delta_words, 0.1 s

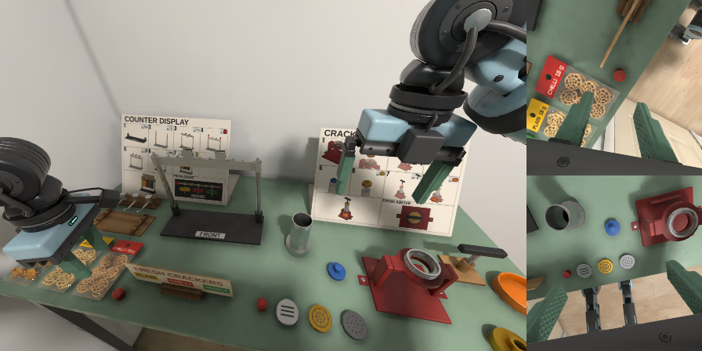R 187 197 231, 0 100 0, 99 0 -17, 110. L -335 346 202, -1 100 1, 12 1 -99, 45. Base. Camera 492, 0 59 81, 100 0 0

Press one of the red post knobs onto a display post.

R right 0 L left 5 down 52 near 6 ccw 1 B500500500
